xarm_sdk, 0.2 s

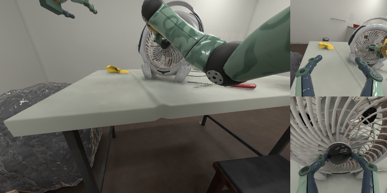R 607 -193 929, 75 -53 -39, -58 -82 0, 36, tips 0 -23 96, 0 24 96. L 488 94 983, 93 -34 -15, -33 -94 11, 59, tips 0 36 97, 0 -35 97. Head -10 23. Camera 132 -16 878, 90 -17 -39, -18 -98 0
right.set_servo_cartesian([607.4, -193.1, 928.5, -180.0, -67.0, -35.2])
right.set_gripper_position(369)
right.move_thumb(0.0, -22.9, 95.8)
right.move_index(0.0, 24.1, 96.2)
left.set_servo_cartesian([487.8, 93.6, 982.9, 144.2, -79.6, 15.9])
left.set_gripper_position(608)
left.move_thumb(0.0, 35.5, 96.5)
left.move_index(0.0, -34.9, 97.0)
head.move(-10.3, 23.0)

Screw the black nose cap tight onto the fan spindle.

right.set_servo_cartesian([610.3, -210.6, 928.9, -180.1, -67.0, -30.6])
right.set_gripper_position(220)
right.move_thumb(0.0, 6.6, 82.0)
right.move_index(0.0, -16.0, 73.4)
left.set_servo_cartesian([487.9, 93.6, 982.8, 144.3, -79.6, 15.8])
left.set_gripper_position(613)
left.move_thumb(0.0, 35.6, 96.5)
left.move_index(0.0, -35.1, 96.6)
